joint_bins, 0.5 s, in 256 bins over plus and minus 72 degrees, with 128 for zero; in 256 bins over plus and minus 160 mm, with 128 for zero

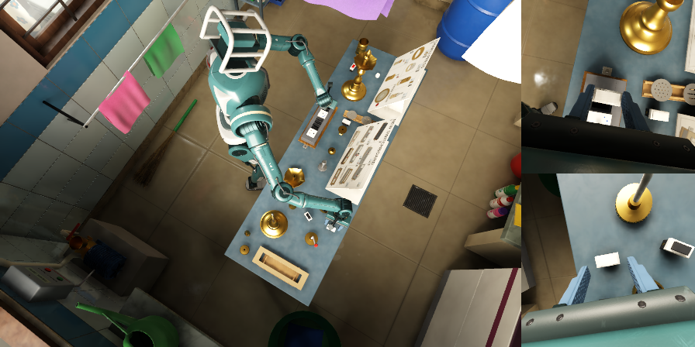R joints 25 65 -32 58 -122 80 113, 357 -653 833, -17 -22 -96, -81 59 1, 61. L joints 73 0 -106 72 -126 88 130, 500 20 861, 33 37 -87, 75 -66 0, 44. Torso joints 469. Base. Camera 54 -836 2437, 0 31 -95, 98 -18 -6

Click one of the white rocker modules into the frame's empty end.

128 128 128 127 128 128 128 141 128 128 128 128 128 128 128 88 128 128 128 128
